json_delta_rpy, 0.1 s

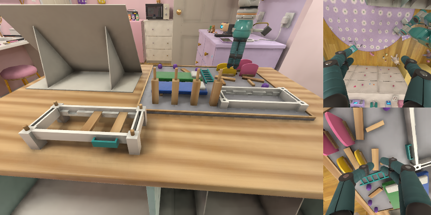R 356 -651 879, -1 0 -100, -36 93 1, 14, tips 0 -16 145, 12 15 147, -12 15 146. L 300 389 1097, 0 0 -100, -76 -65 0, 112, tips 0 66 145, 12 -64 147, -12 -64 147. Base. Head -46 35. Camera 170 -63 1056, 57 -59 -57, -72 -70 0

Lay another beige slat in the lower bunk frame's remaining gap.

{"right": {"position": {"x": -0.2, "y": -0.7, "z": -6.8}, "rotation": {"roll": 0.0, "pitch": 0.2, "yaw": -0.3}}}
